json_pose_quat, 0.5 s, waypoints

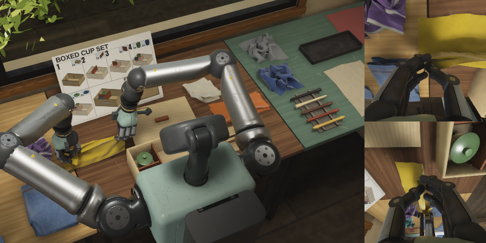R 501 69 131, -3 22 -98, -100 -1 3, 0, tips 0 -10 144, 23 -2 145, 0 7 148, -23 1 145. L 506 278 105, 1 2 -100, -12 -99 -2, 0, tips 0 8 145, 23 3 145, 0 -9 149, -23 1 145. Base. Camera -522 378 1554, 55 -30 -78, -42 -91 5
{"right": {"position": [0.501, 0.069, 0.131], "rotation": [0.069, -0.705, 0.700, 0.088], "gripper": 0.000, "thumb": [0.000, -0.010, 0.144], "index": [0.023, -0.002, 0.145], "middle": [0.000, 0.007, 0.148], "ring": [-0.023, 0.001, 0.145]}, "left": {"position": [0.506, 0.278, 0.105], "rotation": [0.009, -0.998, 0.058, -0.003], "gripper": 0.000, "thumb": [0.000, 0.008, 0.145], "index": [0.023, 0.003, 0.145], "middle": [0.000, -0.009, 0.149], "ring": [-0.023, 0.001, 0.145]}, "base": [0.000, 0.000, 0.000]}

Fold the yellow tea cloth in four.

{"right": {"position": [0.496, 0.069, 0.127], "rotation": [0.068, -0.705, 0.700, 0.087], "thumb": [0.000, -0.004, 0.142], "middle": [0.000, -0.001, 0.145], "ring": [-0.023, 0.002, 0.145]}, "left": {"position": [0.501, 0.279, 0.101], "rotation": [0.010, -0.999, 0.052, -0.005], "thumb": [0.000, -0.001, 0.141], "index": [0.023, 0.003, 0.146], "middle": [0.000, 0.002, 0.145], "ring": [-0.023, 0.000, 0.145]}}
